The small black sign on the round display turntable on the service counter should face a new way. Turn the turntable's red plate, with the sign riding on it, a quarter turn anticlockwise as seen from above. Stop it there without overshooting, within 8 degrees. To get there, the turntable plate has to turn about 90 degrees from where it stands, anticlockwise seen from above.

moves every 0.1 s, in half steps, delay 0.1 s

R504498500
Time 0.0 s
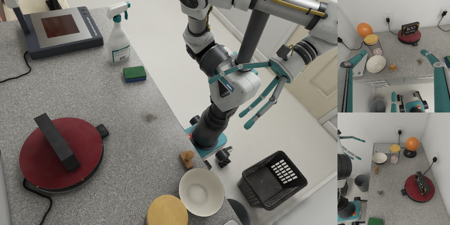C555 R565615338436568464496544590175t500404700i583548700m417548700e532567401

R502500500
hold
R502500498e496494500
Re498488500
R504500498e498482500
Re496480500
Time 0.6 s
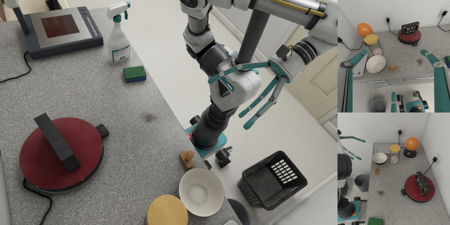C555 R565615338436568464496544590175t500404700i583548700m417548700e532565401

Re496476500
Re498472500
Re498470500
Re500468500
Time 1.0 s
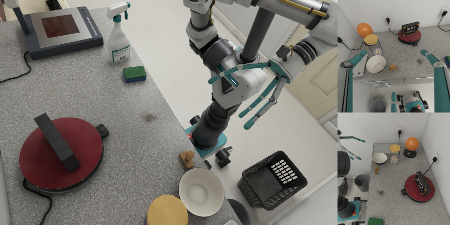C555 R565616338436567464496544590175t500404700i583548700m417548700e532561402

Re500466500
Re500464500
R504500500e502462498
Re502462498
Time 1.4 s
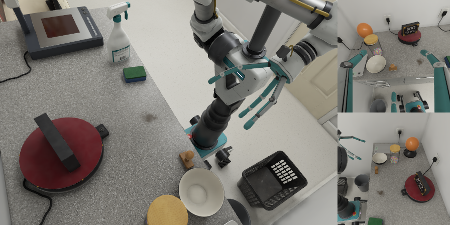C555 R565616338436567464496544590175t500404700i583548700m417548700e533555402

Re502462496
Re504462496
Re504462494
Re504462494
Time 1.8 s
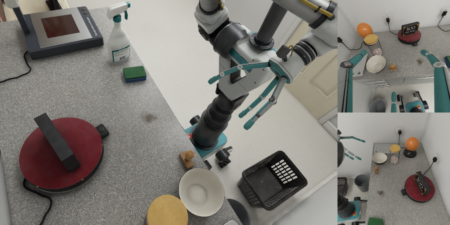C555 R565616338436567464496544590175t500404700i583548700m417548700e534548401

Re504462492
Re506462492
R504498500e507462490
Re507462490
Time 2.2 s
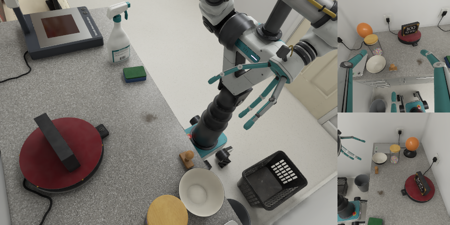C555 R565616338436567464496544590175t500404700i583548700m417548700e535541400

Re507464490
Re505472490
Re502478492
Re502484494
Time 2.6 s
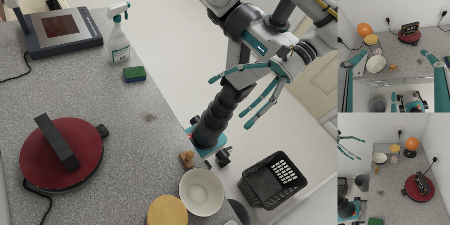C555 R565616338436567464496544590175t500404700i583548700m417548700e537535398

R502496500
Re502490498
R504496500
hold
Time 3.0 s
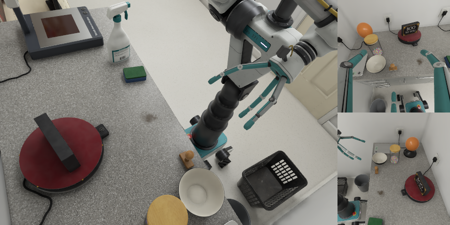C555 R565616338436568464496544590175t500404700i583548700m417548700e537533398

hold
hold
R482504497494504502500e501488514
R460512494488508501500e503480526
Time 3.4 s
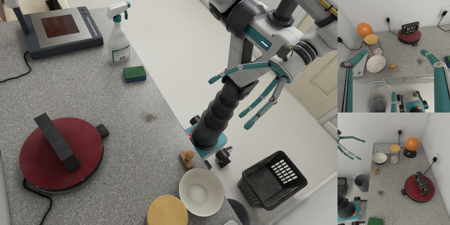C555 R565616338436568464496544590175t500404700i583548700m417548700e537532397

R434522490480514501500e490482532
R417530488476518501500
R401538485474522499500
R391542482472524498500
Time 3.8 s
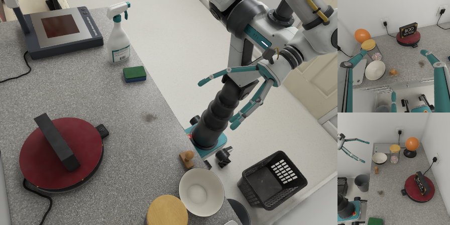C555 R556619337433564462502552585175t500404700i583548700m417548700e536529401

R387544480472524497500
R387544480472524495500
R387544480472522491500e425544516
R387544480473522489500e417550522
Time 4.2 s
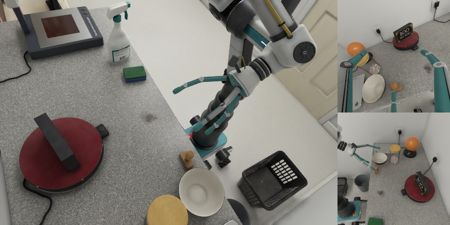C555 R536626333429559462515565574175t500404700i583548700m417548700e527534403

R385546480475520487500e416552530
R385544482475520487500
R385544482475518487500
R387542484475518485500
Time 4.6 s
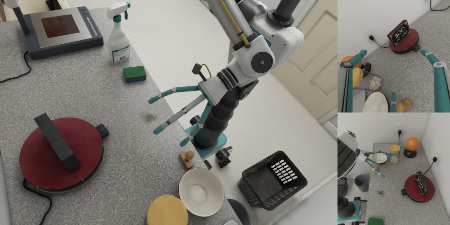C555 R515635329429559462529574561175t500404700i583548700m417548700e513542407

R387544484475516485500e429554548
R387542484475516485500e435552551
R395540486477514485500e441550551
R407534487481512485500e449548547
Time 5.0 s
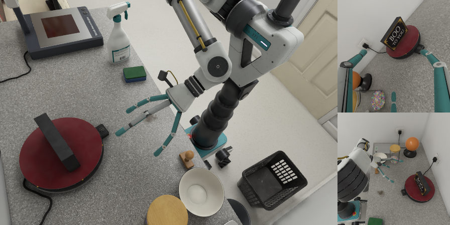C555 R495643326430560461542579545175t500404700i583548700m417548700e501551415

R424526490485508489500
R444520493488506491500
R468510494
R488504497496502498500
